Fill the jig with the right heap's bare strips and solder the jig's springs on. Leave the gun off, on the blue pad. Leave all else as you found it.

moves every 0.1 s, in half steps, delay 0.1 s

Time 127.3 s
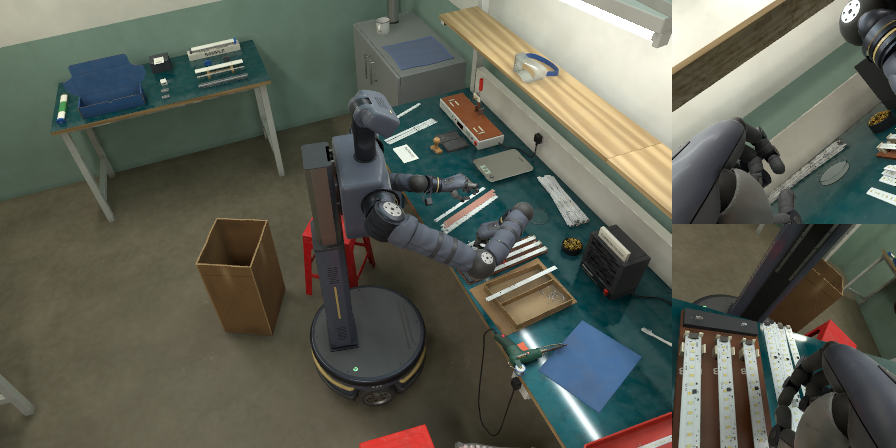C544 R602871591499600502401499515000t518538606i520552608m506544568r490541561l479540555e581817527 L597848639570571498429570503008t517469607i518437608m507456574r490460566l479461559e488856692

R517504524498448500500e526460567
R520504523498448500500e524454569
R522504523498450498500e518456567
R520504521498452498500e511466564
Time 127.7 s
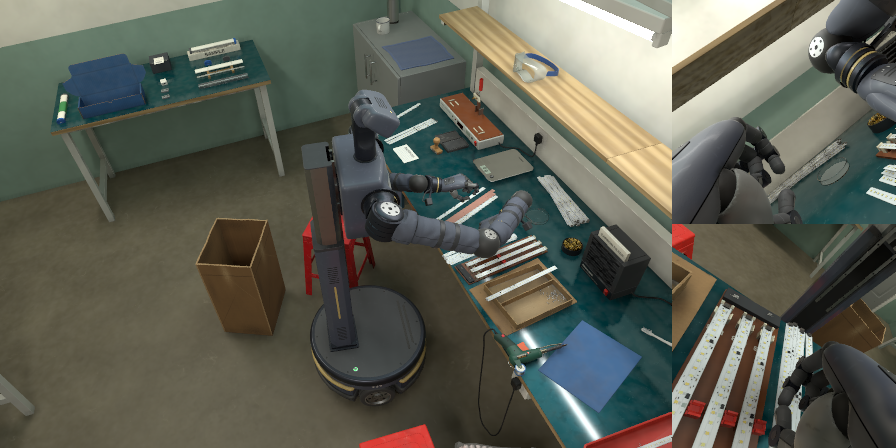C544 R607872595499600500403499476000t518538606i520552608m506544568r490541561l479540555e586810542 L597848639570571498429570503008t517469607i518437608m507456574r490460566l479461559e488856692

R512502513500470500500e504482540
R503500505500490500500
hold
hold
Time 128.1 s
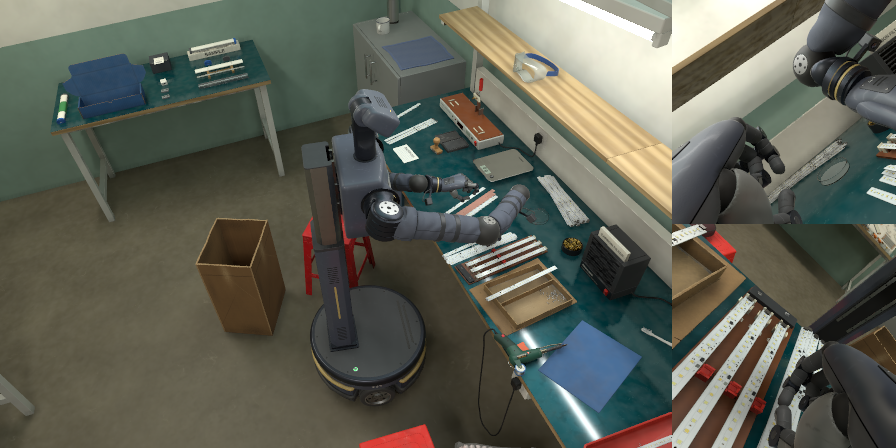C544 R609872598500600500409500459000t518538606i520552608m506544568r490541561l479540555e588805551 L597848639570571498429570503008t517469607i518437608m507456574r490460566l479461559e488856692

R501504494
R505508489
R505510485
R505510487
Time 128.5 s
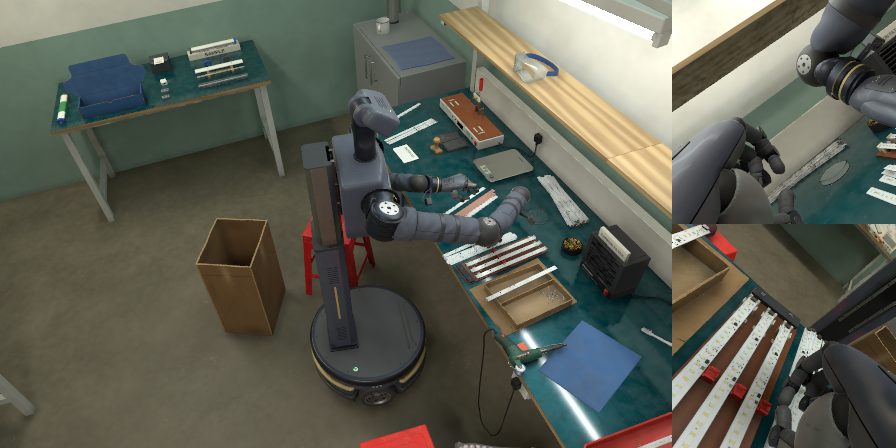C544 R609874596500600500409500459000t518538606i520552608m506544568r490541561l479540555e587805550 L597848639570571498429570503008t517469607i518437608m507456574r490460566l479461559e488856692

R505510489
R504508491
R501506494
R500506498
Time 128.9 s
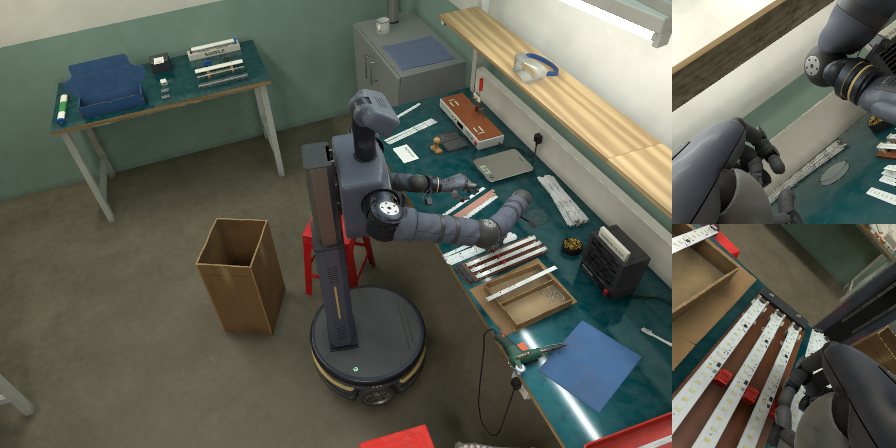C544 R610876594500600500409500459000t518538606i520552608m506544568r490541561l479540555e587806549 L597848639570571498429570503008t517469607i518437608m507456574r490460566l479461559e488856692

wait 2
R500500500
hold
L500502498500500498500
L503516484500504490500
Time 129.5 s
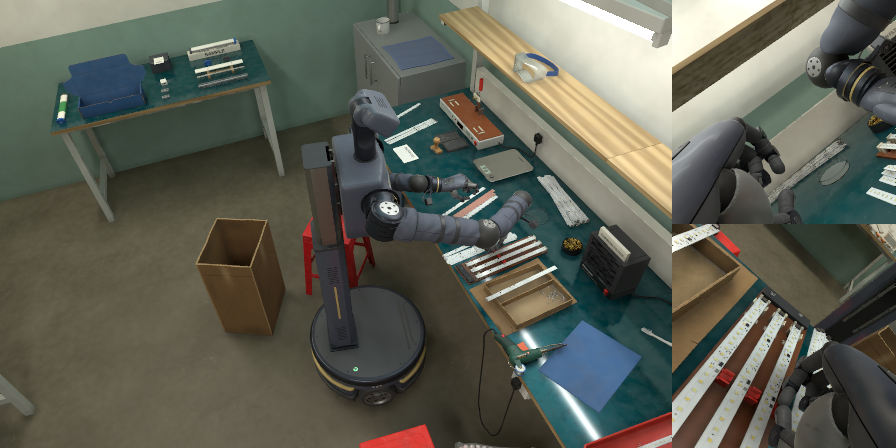C544 R610876594500600500409500459000t518538606i520552608m506544568r490541561l479540555e587807549 L597848639570571498429570503008t517469607i518437608m507456574r490460566l479461559e488856692

L507532469498508483500
L507542461496510481500
L507542459498510479500
L508540463498510481500e466518433
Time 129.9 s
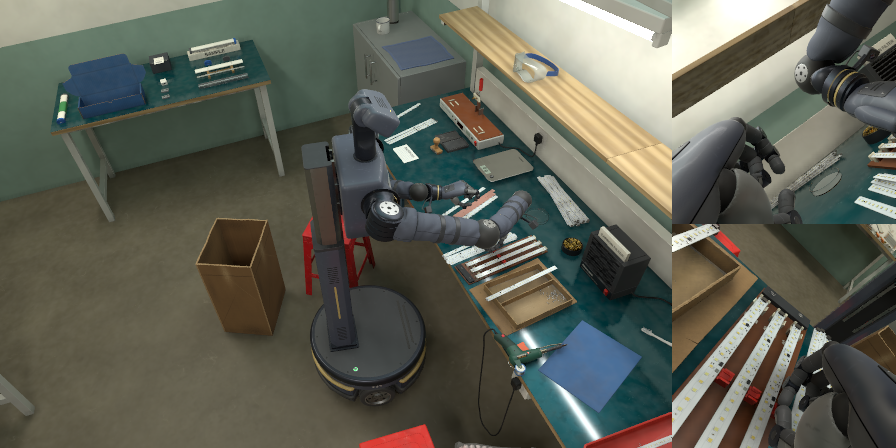C544 R610876594500600500409500459000t518538606i520552608m506544568r490541561l479540555e587807549 L598853634577563494437577505008t517469607i518437608m507456574r490460566l479461559e483858685

L508536465498510481500e466516423
L503526476499506487500e475510437
L501514488e488502469
Le497500493
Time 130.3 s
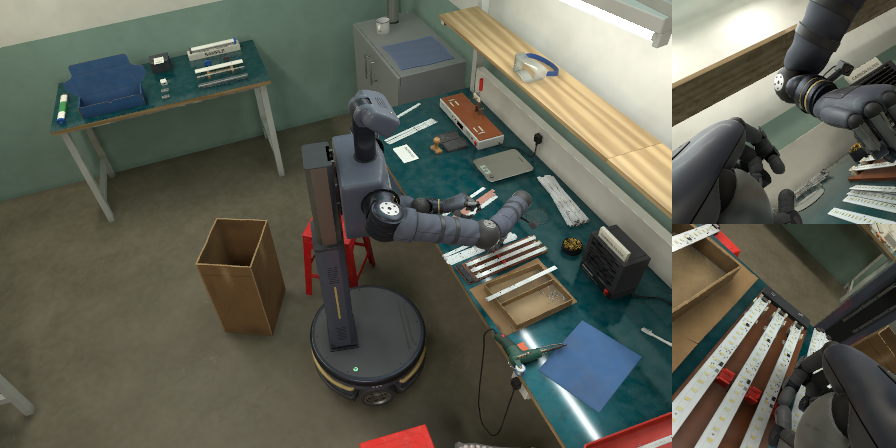C544 R610876594500600500409500459000t518538606i520552608m506544568r490541561l479540555e587807549 L600860626584553488447585508008t517469607i518437608m507456574r490460566l479461559e476861670

hold
L500498502
hold
hold
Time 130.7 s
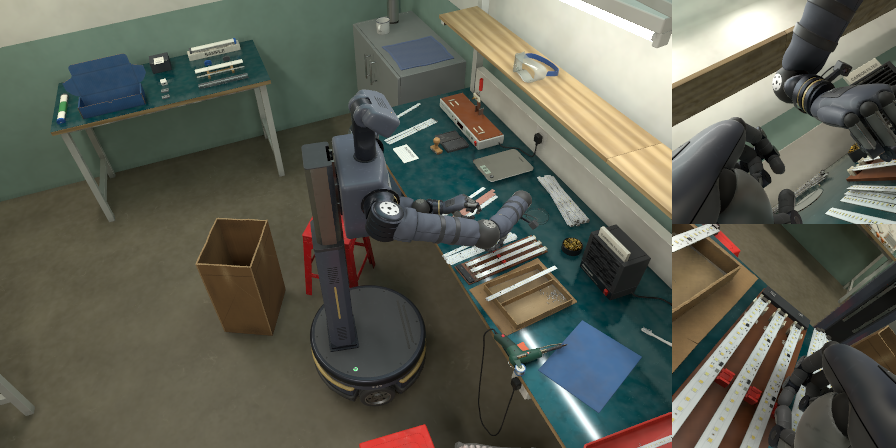C544 R610876594500600500409500459000t518538606i520552608m506544568r490541561l479540555e587807549 L600861626584553488448585508008t517469607i518437608m507456574r490460566l479461559e475861670

R500500498
R501502496
R501504494
hold
hold
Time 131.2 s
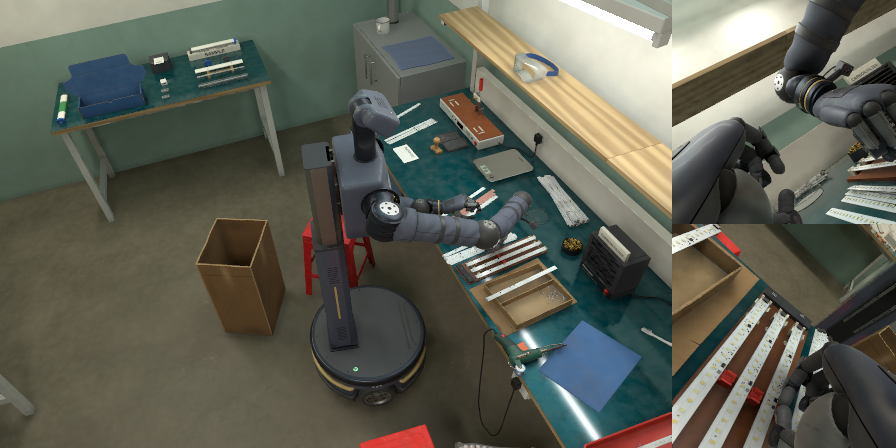C544 R611877593500600500409500459000t518538606i520552608m506544568r490541561l479540555e587807548 L600861626584553488448585508008t517469607i518437608m507456574r490460566l479461559e475861670

R500500500
hold
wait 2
R502502500t499502499
hold
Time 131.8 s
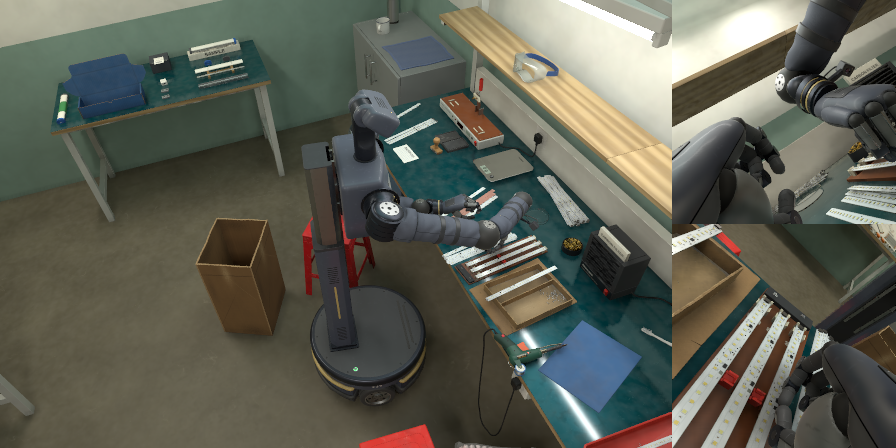C544 R611877593500600500409500459000t518538606i520552608m506544568r490541561l479540555e587807548 L600861626584553488448585508008t517469607i518437608m507456574r490460566l479461559e475861670

R500500500
hold
hold
Ri500499499
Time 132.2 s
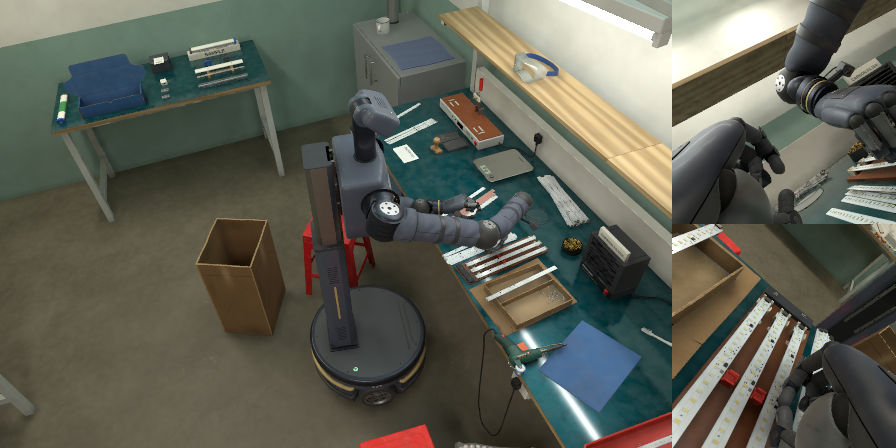C544 R611877593500600500409500459000t517538606i520552608m506544568r490541561l479540555e587807549 L600861626584553488448585508008t517469607i518437608m507456574r490460566l479461559e475861670

Rt500501500
Rt500499500i500501500
Rt500497500i500502500
Rt500496500i500504500
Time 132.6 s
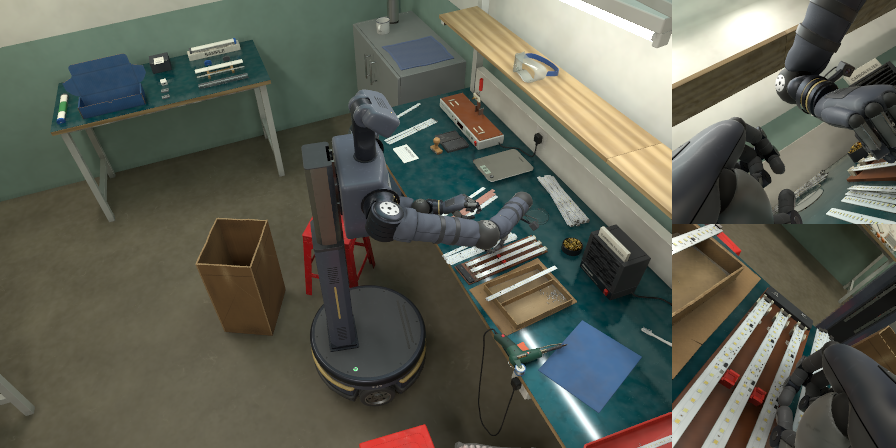C544 R611877593500600500409500459000t517537606i520553608m506544568r490541561l479540555e587807549 L600861626584553488448585508008t517469607i518437608m507456574r490460566l479461559e475861670

Ri499506500m500500502r500500502l500500501
Rt501500500m500500504l500499502
Rm500500504r500499503l500499503
Rm500500503r500500502
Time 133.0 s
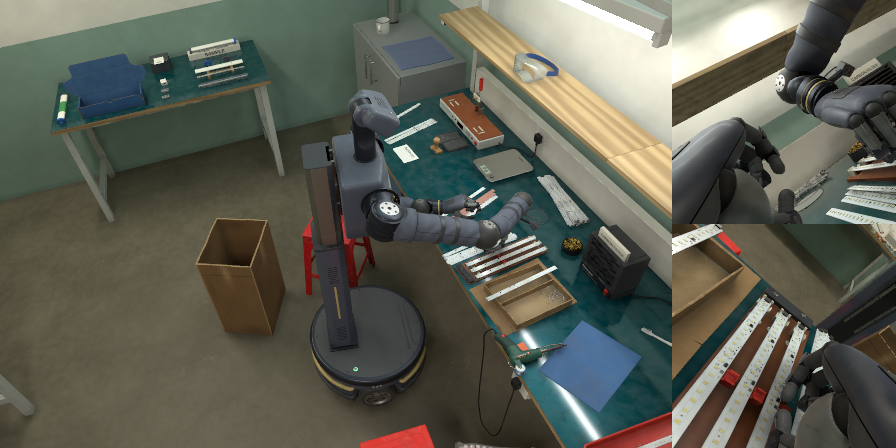C544 R611877593500600500409500459002t517535606i519559608m506544571r490541563l479539557e587807549 L600861626584553488448585508008t517469607i518437608m507456574r490460566l479461559e475861670

R500494500m500500502r500500502l500500502
R500490500r500500502
R500492500
hold
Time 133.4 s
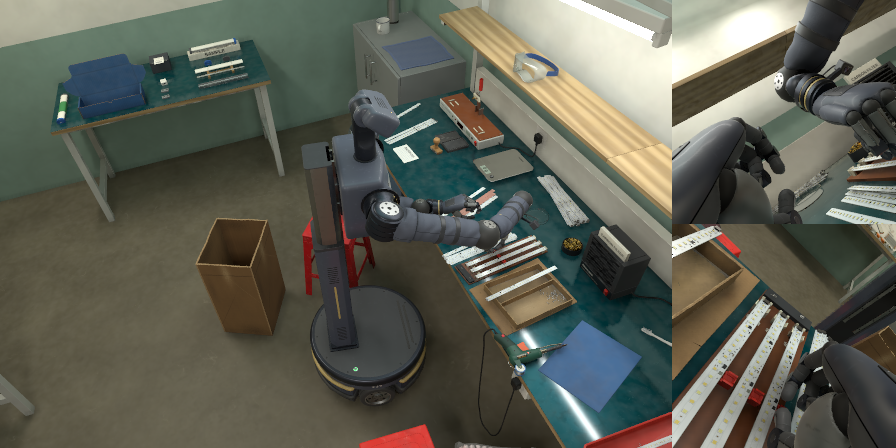C544 R611876593500600500409500459001t518535606i519559608m506544574r490540566l478539559e587807548 L600861626584553488448585508008t517469607i518437608m507456574r490460566l479461559e475861670

R500498500
hold
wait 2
R480482479502498498500t500497500i499502499
R458466456503498497500e506470415
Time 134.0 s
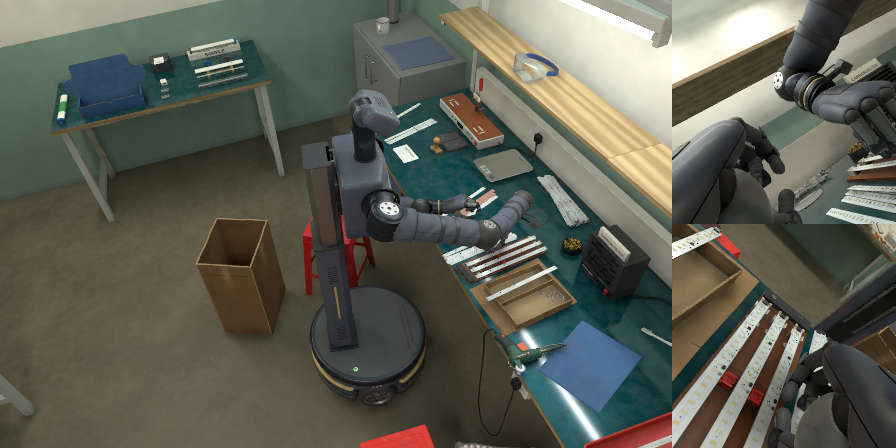C544 R610875593500600500409500459001t518535606i519559608m506544574r490540566l478539559e587806548 L600861626584553488448585508008t517469607i518437608m507456574r490460566l479461559e475861670

R442468438503498497500e502462400
R432480428500496498500i500501500e490472397
R427490424500496498500
R427498424
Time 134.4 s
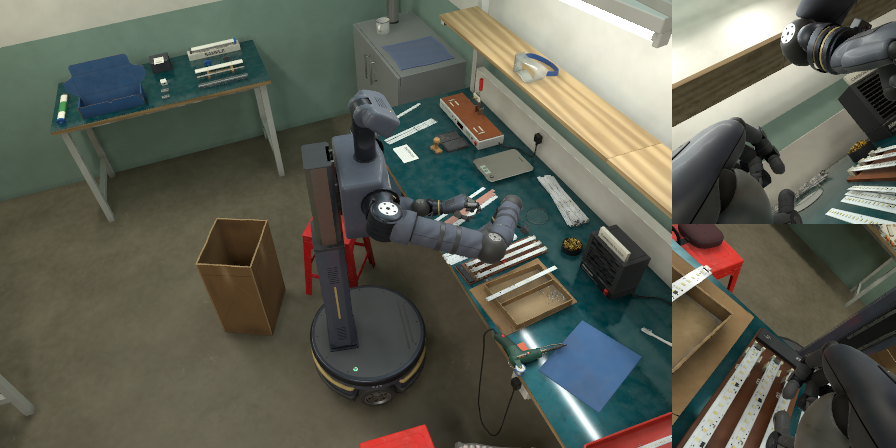C544 R598869579503600501410503457005t518533606i518561607m506544574r490540566l478539559e587800528 L600861626584553488448585508008t517469607i518437608m507456574r490460566l479461559e475861669

R427504424500498500500
R432508430
R457506456
hold
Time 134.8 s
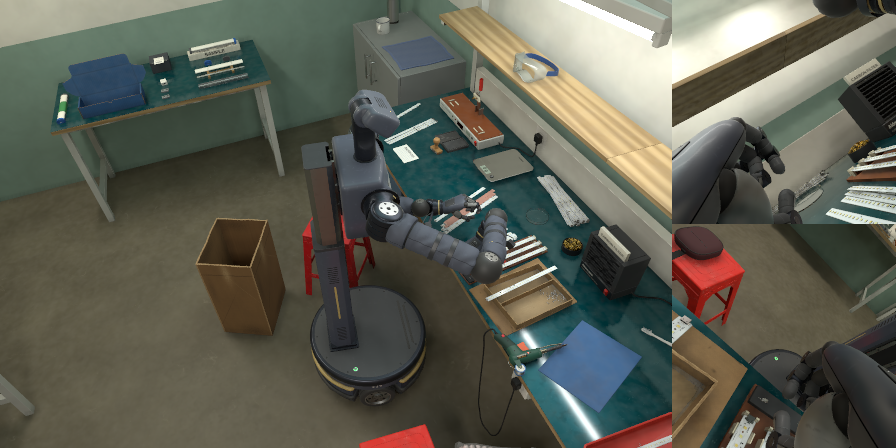C544 R583870564504600502411504455005t518533606i518561608m506544574r490540566l478539559e580800508 L600861626584553488448585508008t517469607i518437608m507456574r490460566l479461559e475861669

hold
R502500502
R500502500
R500512498502498500500
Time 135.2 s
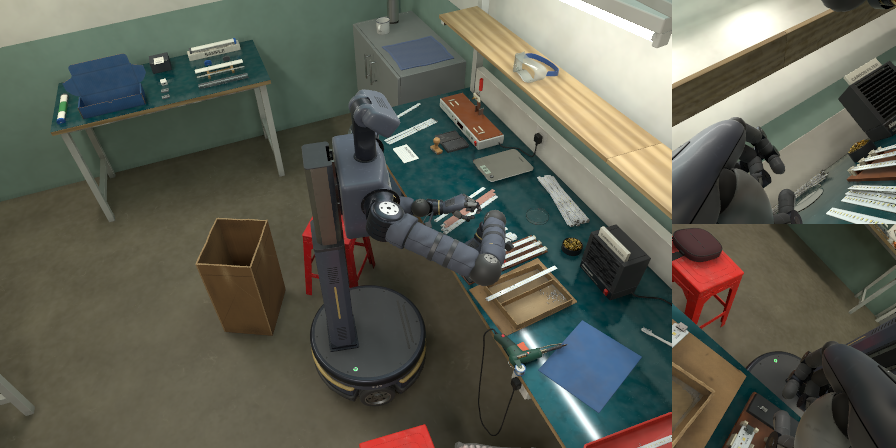C544 R583870563504600501411504456005t518533606i518561608m506544574r490540566l478539559e579800506 L600861626584553488448585508008t517469607i518437608m507456574r490460566l479461559e475861669

R503522497502498498500
R503528497
R501528496500498498500e500504502
R501522496
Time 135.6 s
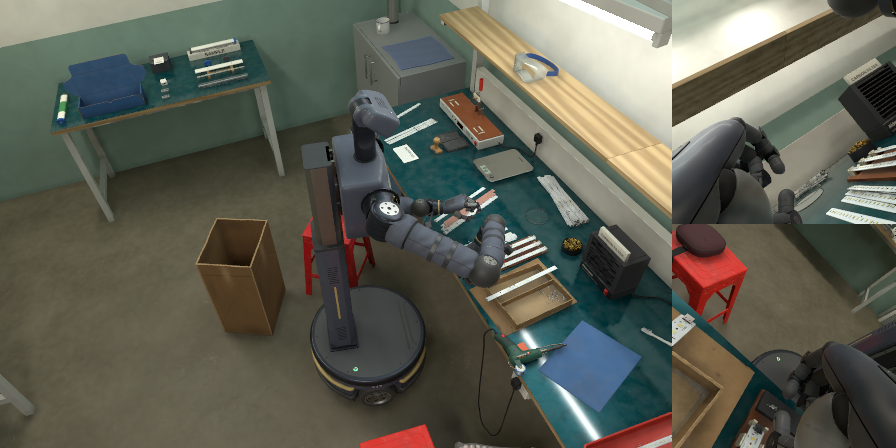C544 R583875563504600503411505455005t518533606i518561608m506544574r490540566l478539559e579802506 L600861626584553488448585508008t517469607i518437608m507456574r490460566l479461559e475861669

R500512498
R500508500
R500506500
R500504500
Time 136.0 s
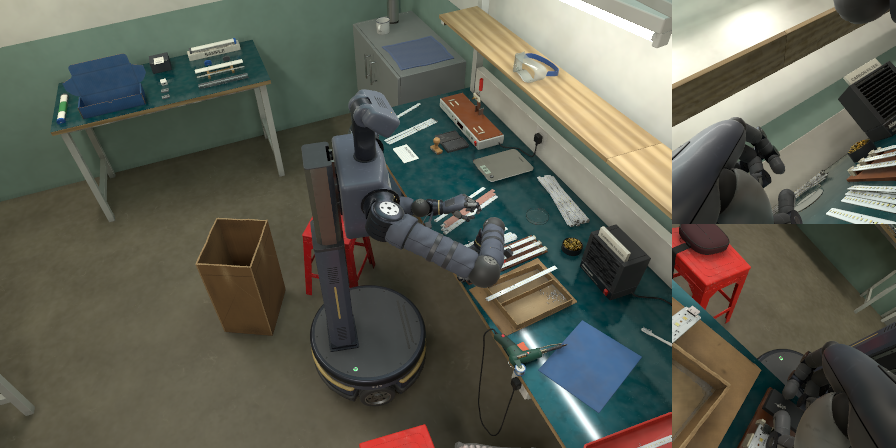C544 R583878562505600503411505454005t518533606i518561607m506544574r490540566l478539559e579803507 L600861626584553488448585508008t517469607i518437608m507456574r490460566l479461559e475861669

Rt500500501
Ri500500501
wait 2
R500502500500500498500
R500500500503500497500
R500498500503500495500
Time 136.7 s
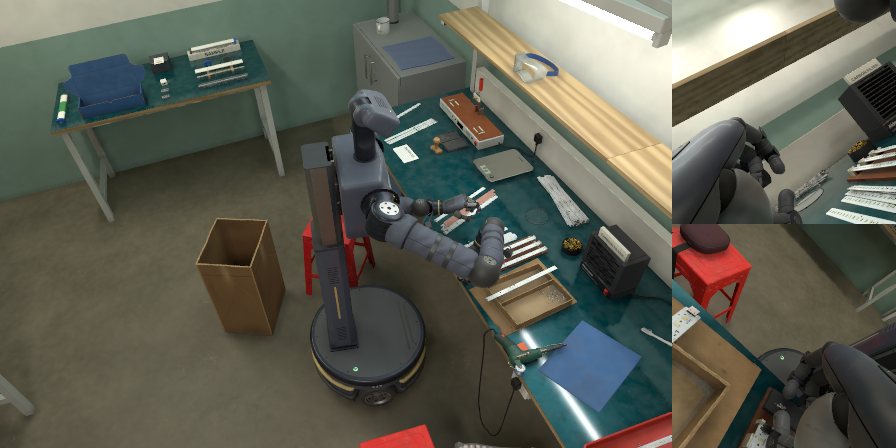C544 R583878562506600503411507454005t518533607i518561608m506544574r490540566l478539559e579803507 L600861626584553488448585508008t517469607i518437608m507456574r490460566l479461559e475861669

R500496500503500495500i499500501
hold
hold
Ri500500499
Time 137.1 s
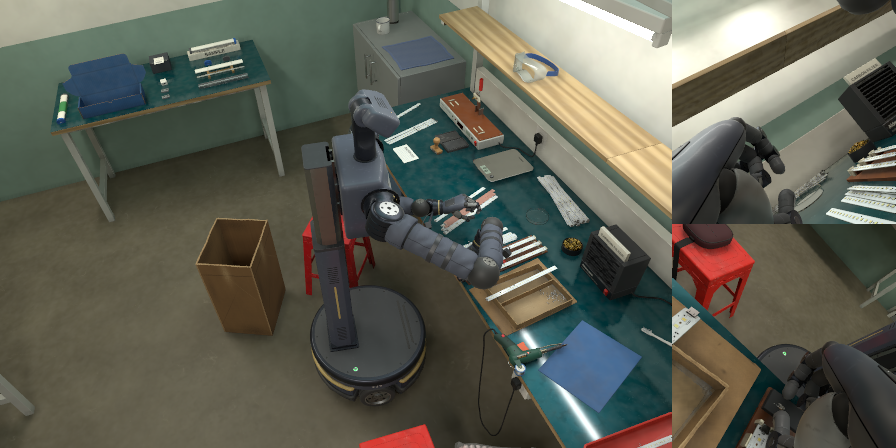C544 R583877562509600505412510454005t518533607i518561608m506544574r490540566l478539559e578802505 L600861626584553488448585508008t517469607i518437608m507456574r490460566l479461559e475861669

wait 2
R500502500
hold
R500504500
R500504500
hold
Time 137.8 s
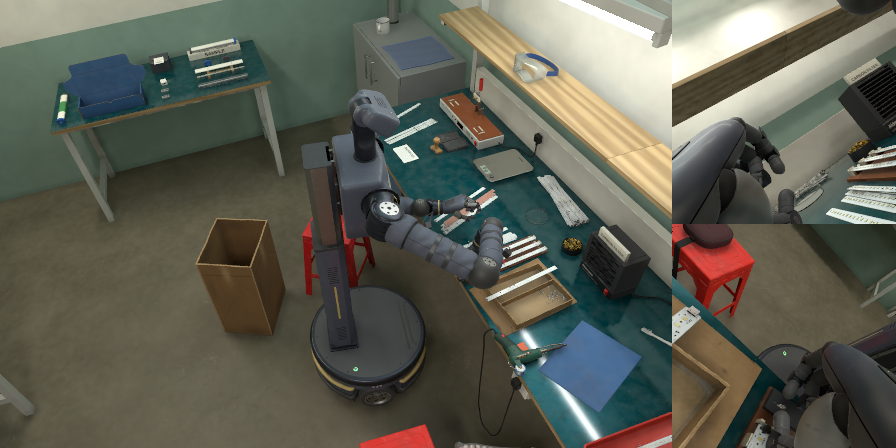C544 R583878562509600505412510454005t518533607i518561607m506544574r490540566l478539559e578802505 L600861626584553488448585508008t517469607i518437608m507456574r490460566l479461559e475861669

hold
R498500500i500500501
R498496500
hold
hold
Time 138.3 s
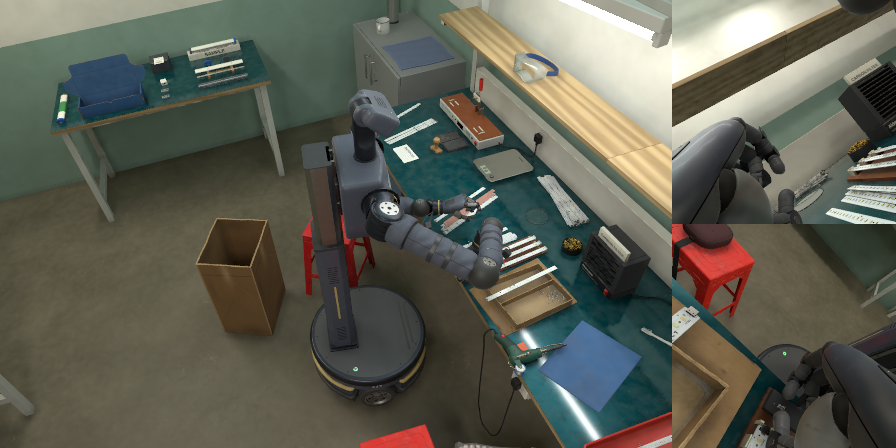C544 R583878562509600505412510454005t518533607i518561608m506544574r490540566l478539559e578802505 L600861626584553488448585508008t517469607i518437608m507456574r490460566l479461559e475861669

hold
R500502500
hold
R498504500
R500504500
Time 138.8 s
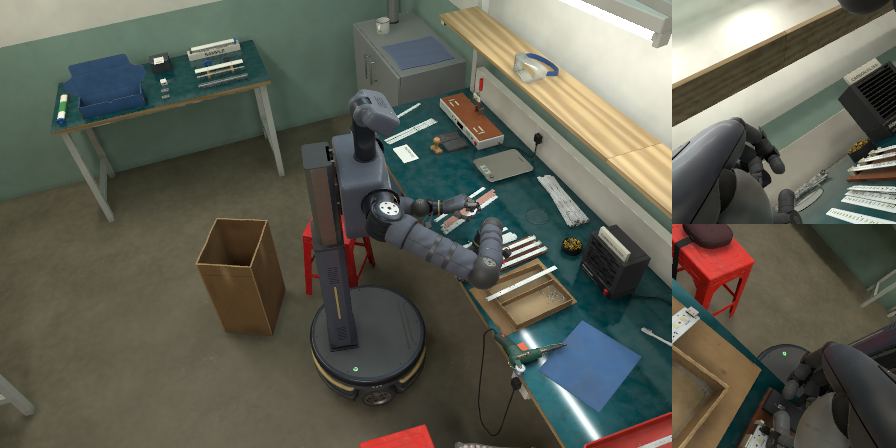C544 R583878562509600505412510454005t518533607i518561608m506544574r490540566l478539559e578802505 L600861626584553488448585508008t517469607i518437608m507456574r490460566l479461559e475861669

R500504500
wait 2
R500502500i499501501
Rt500504500i500497501
Rt500505500i500496501
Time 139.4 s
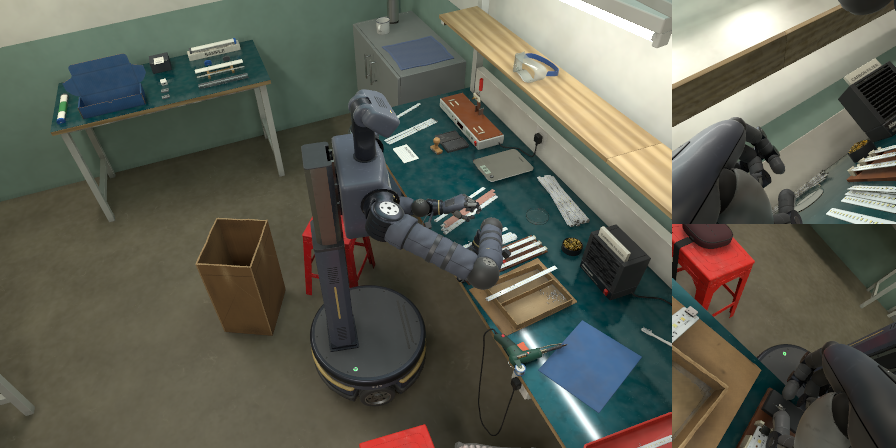C544 R583878562509600505412510454004t518533607i518560607m506544574r490540566l478539559e578802505 L600861626584553488448585508008t517469607i518437608m507456574r490460566l479461559e475861669

hold
Ri501495500
Ri501495500
Rt500502499
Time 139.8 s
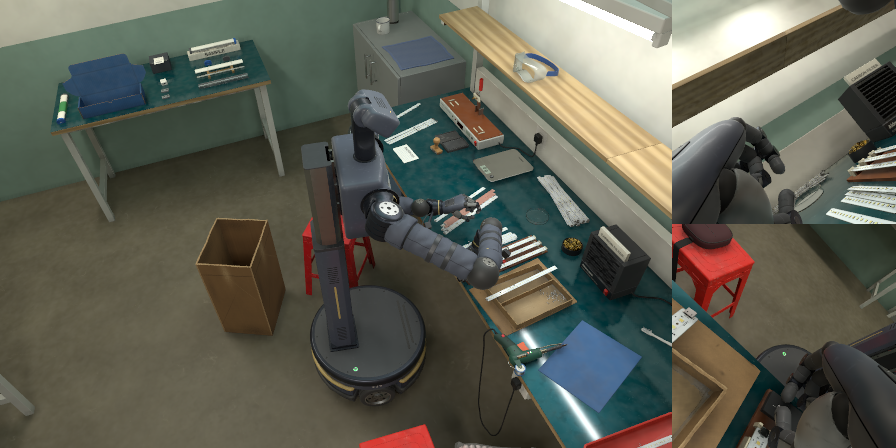C544 R583878562508600505412510454000t518537607i519557608m506544574r490540566l478539559e578802505 L600861626584553488448585508008t517469607i518437608m507456574r490460566l479461559e475861669

R502502500i500496500
Rt500504500
Rt500501500i500499500
Rt500501499i500498499m500500499r500500499
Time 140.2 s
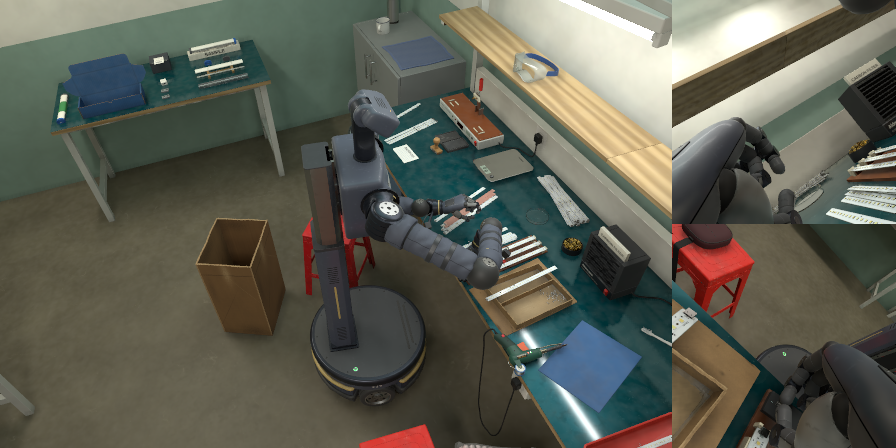C544 R583878562508600505412510454000t518539607i519554608m506544574r490540566l478539559e578802505 L600861626584553488448585508008t517469607i518437608m507456574r490460566l479461559e475861669

Rt500501498m500500497r500500497l501500498
Rt500502499i500497499
Rm500500497r500500497l501500497
Rm500500497
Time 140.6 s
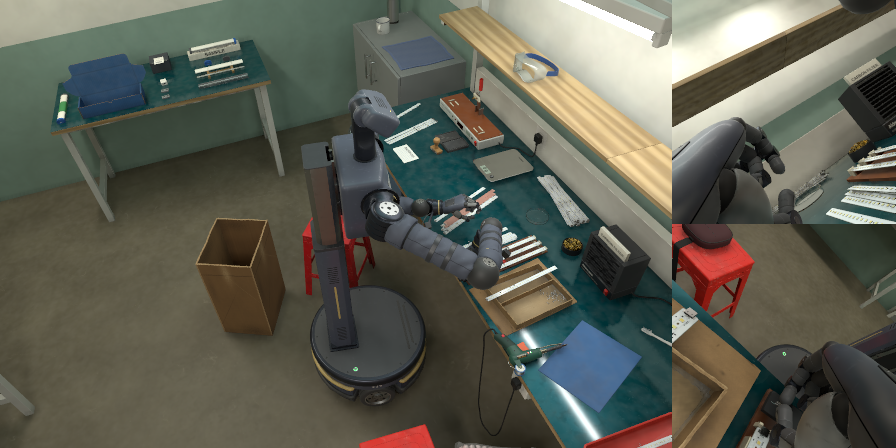C544 R583878562508600505412510454000t517539606i519554608m506544571r490540564l479539558e578802505 L600861626584553488448585508008t517469607i518437608m507456574r490460566l479461559e475861669

Rr500501498l500501498
hold
hold
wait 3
R502496500
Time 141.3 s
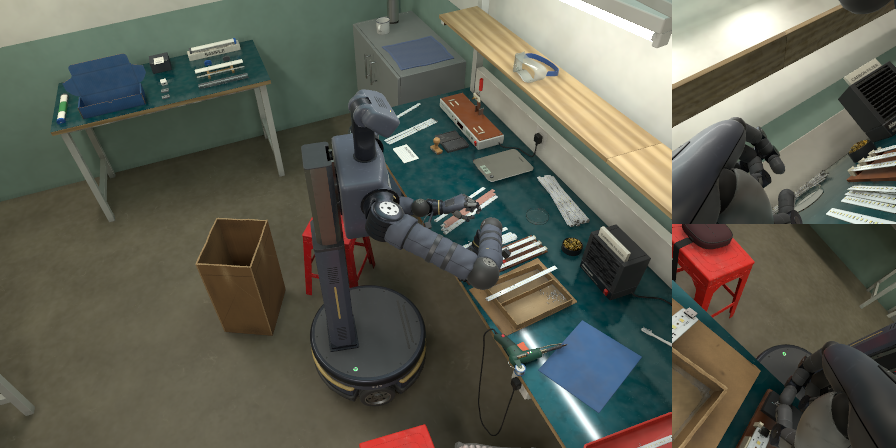C544 R583878562508600505412510454000t517539607i519554608m507544569r491541561l479540555e578802505 L600861626584553488448585508008t517469607i518437608m507456574r490460566l479461559e475861669

R502490500
R502486500
R500484500
R500482500
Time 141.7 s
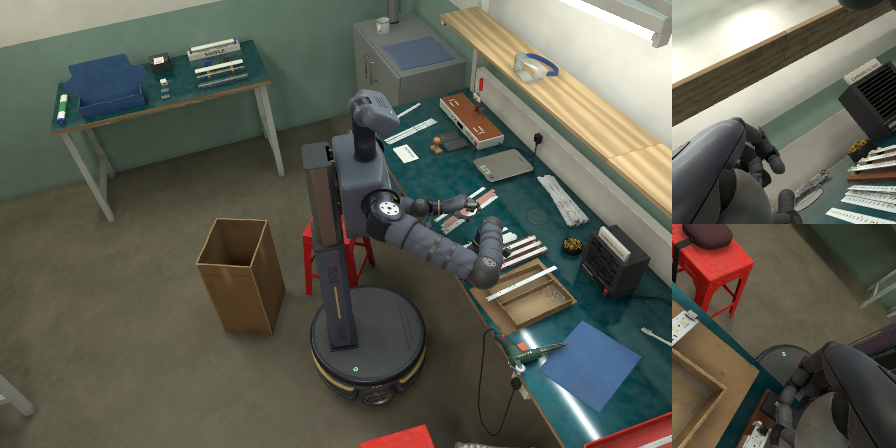C544 R583876562509600505412510454000t517539607i519553608m507544568r491541561l479540555e578802505 L600861626584553488448585508008t517469607i518437608m507456574r490460566l479461559e475861669

R500484500
hold
hold
hold
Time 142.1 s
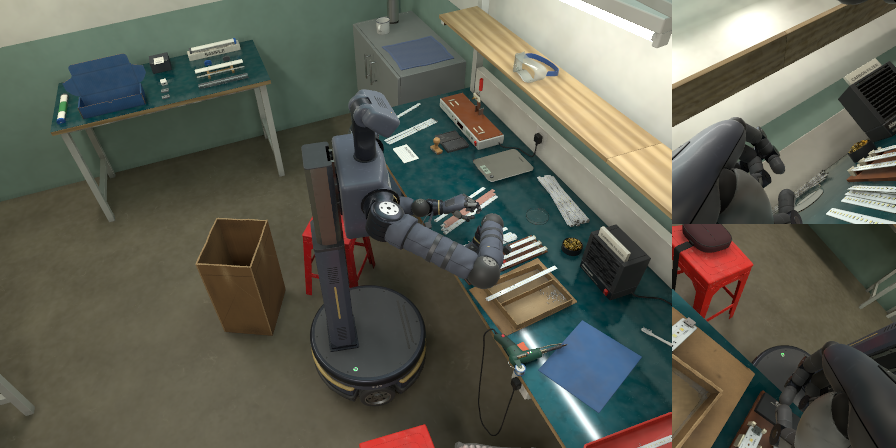C544 R583873562509599505412510454000t517539607i519553608m507544568r491541561l479540555e578800504 L600861626584553488448585508008t517469607i518437608m507456574r490460566l479461559e475861669

R522494523498502502500
R545490545497502503500
R555490555497502505500
R555494555497504505500
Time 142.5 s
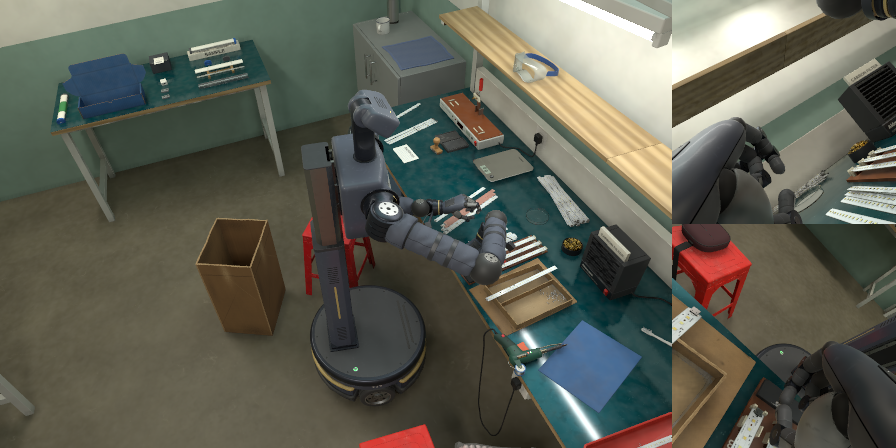C544 R588872567507600504411508455000t517539607i519553608m507544568r491541561l479540555e581801510 L600861626584553488448585508008t517469607i518437608m507456574r490460566l479461559e475861669

R554496553e526496567
R552500550499502504500
R554502553499502504500
R554506553497502503500
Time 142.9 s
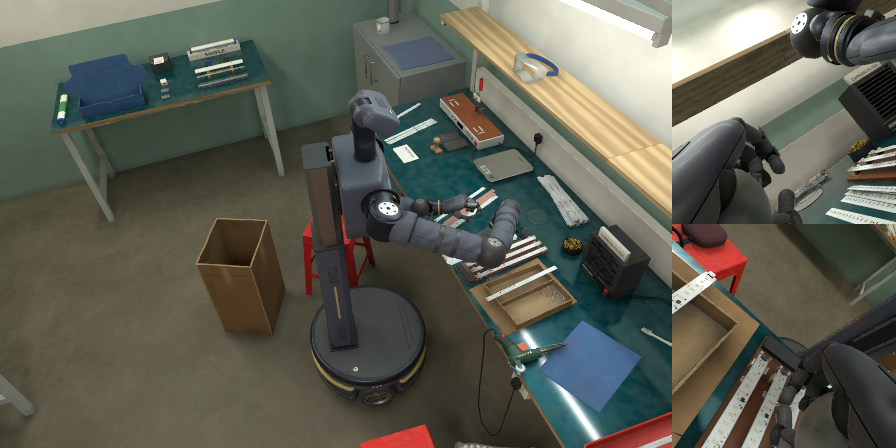C544 R599871578503600502410504457000t517539607i519553608m507544568r491541561l479540555e586801525 L600861626584553488448585508008t517469607i518437608m507456574r490460566l479461559e475862669

R554508553497502503500
R549510548497504503500
R530506529
hold
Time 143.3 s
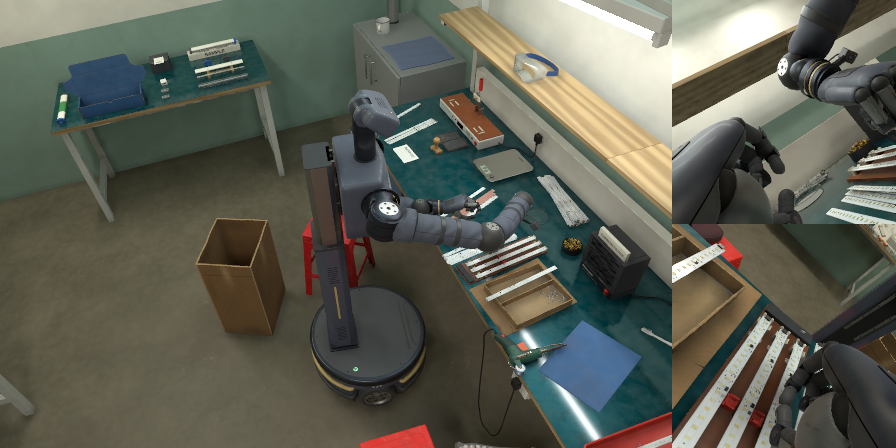C544 R611873589500600500409500459000t517539607i519553608m507544568r491541561l479540555e588803544 L600861626584553488448585508008t517469607i518437608m507456574r490460566l479461559e475861669

R502500498
R500500498
hold
R503504495
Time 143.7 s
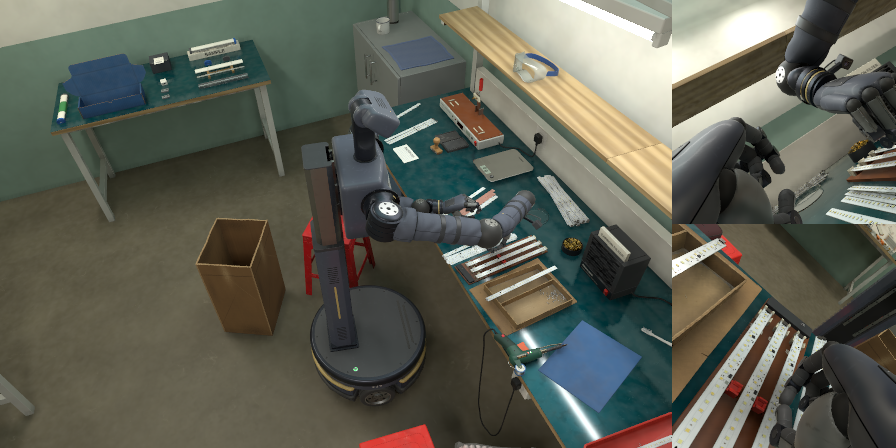C544 R612873591500600500409500459000t517539607i519553608m507544568r491541561l479540555e588803546 L600861626584553488448585508008t517469607i518437608m507456574r490460566l479461559e475861669

R505508487
R506510483
R505510485
R504508493
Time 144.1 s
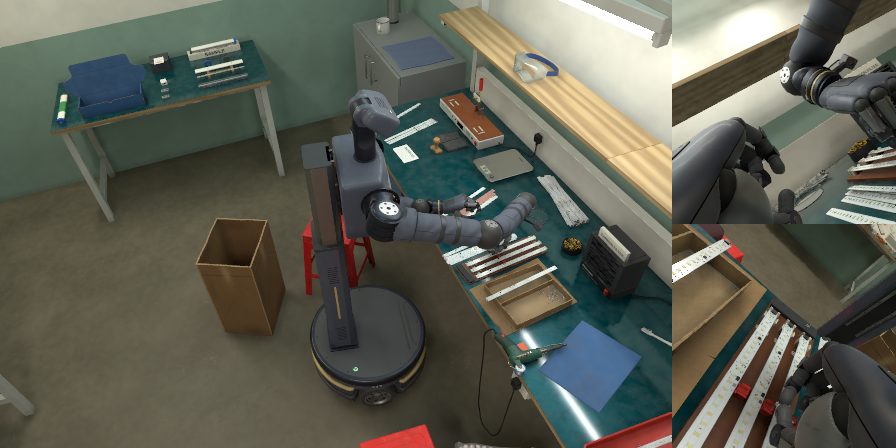C544 R613875588500600500409500459000t517539607i519553608m507544568r491541561l479540555e588804545 L600861626584553488448585508008t517469607i518437608m507456574r490460566l479461559e475861669

R502506498
R500504500
hold
hold
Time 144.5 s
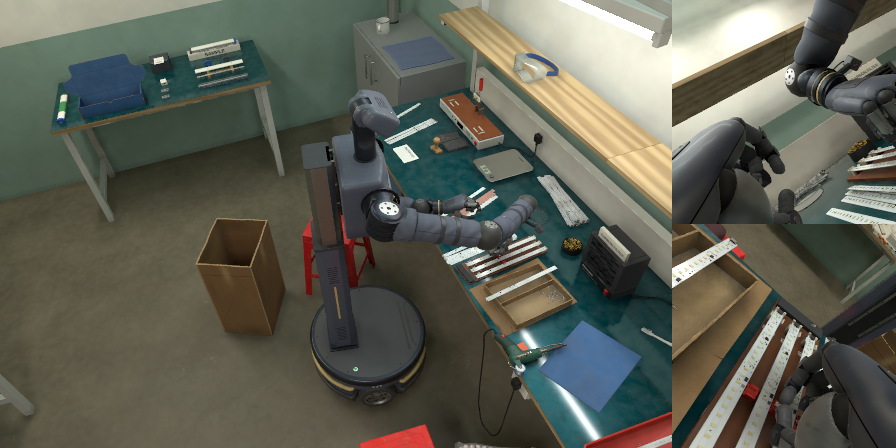C544 R614876587500600500409500459000t517539607i519553608m507544568r491541561l479540555e588804545 L600861626584553488448585508008t517469607i518437608m507456574r490460566l479461559e475861669

hold
R500502502
R500504502
hold
hold
